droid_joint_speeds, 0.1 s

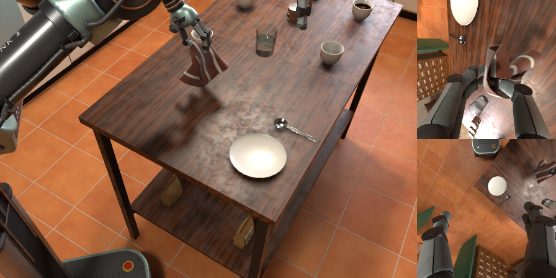R joints 111 -20 5 8 -115 -68, 624 -14 592, 0 0 -100, 0 100 0, 126, tips 0 -75 146, 12 74 147, -12 74 147. L joints 6 45 96 62 -72 -31, 547 395 206, 45 -30 -84, -70 47 -54, 1, tips 0 12 146, 12 -5 148, -12 -6 148. Torso joints 941. Camera 357 -608 951, 13 64 -76, 98 -21 -1

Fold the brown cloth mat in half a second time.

[-0.04, 0.00, 0.07, -0.01, -0.03, 0.00, 0.00, 0.000, 0.000, 0.000, 0.000, 0.000, 0.000, 0.000, 0.000, 0.000, -0.49, -0.09, 0.45, -0.35, 0.37, 0.54, 1.00, 0.000, 0.000, 0.000, 0.000, 0.000, 0.000, 0.000, 0.000, 0.000, 0.000]
